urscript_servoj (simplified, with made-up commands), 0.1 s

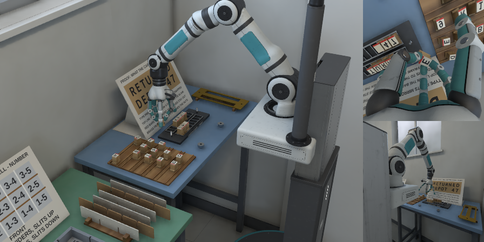R joints -3 35 101 12 50 -17, 576 68 114, -11 16 -98, 97 21 -8, 20, tips 0 -17 147, 91 -30 144, 12 16 148, -9 13 145, -99 -32 140. Torso joints 754. Base. Camera -391 1678 1220, 41 -76 -51, -88 -47 -1
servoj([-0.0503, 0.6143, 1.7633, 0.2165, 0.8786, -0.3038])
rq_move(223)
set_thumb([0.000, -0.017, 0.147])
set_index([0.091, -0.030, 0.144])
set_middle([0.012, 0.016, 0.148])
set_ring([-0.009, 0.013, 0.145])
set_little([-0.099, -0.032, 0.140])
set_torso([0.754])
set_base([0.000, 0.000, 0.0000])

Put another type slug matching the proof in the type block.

servoj([0.0477, 0.5937, 1.8079, 0.2177, 0.8452, -0.2425])
rq_move(247)
set_thumb([0.000, -0.010, 0.143])
set_index([0.090, -0.029, 0.145])
set_middle([0.007, 0.007, 0.143])
set_ring([-0.007, 0.013, 0.144])
set_little([-0.093, -0.030, 0.143])
set_base([0.000, 0.000, -0.0001])
